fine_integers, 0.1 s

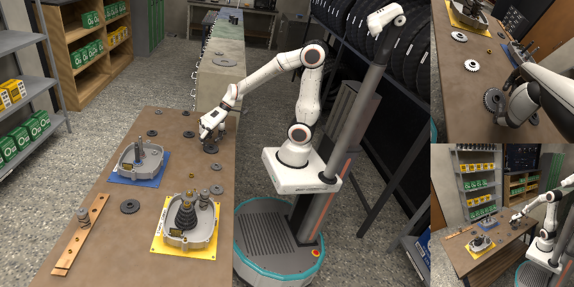R 473 -115 33, 3 3 -100, 87 48 4, 21, tips 23 37 155, 24 97 157, 9 62 105, -14 57 94, -31 55 85. Base. Camera 703 1017 839, -18 -80 -57, -98 15 10
47318,-11464,3323,15874,26972,629,2107,2347,3680,15473,2374,9665,15662,874,6169,10540,-1426,5694,9392,-3055,5516,8455,0,0,0

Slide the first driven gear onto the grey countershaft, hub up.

47487,-11352,2011,15852,26920,669,2110,2351,3700,15472,2329,9693,15670,871,6179,10541,-1456,5709,9341,-3024,5522,8450,-7,-4,0
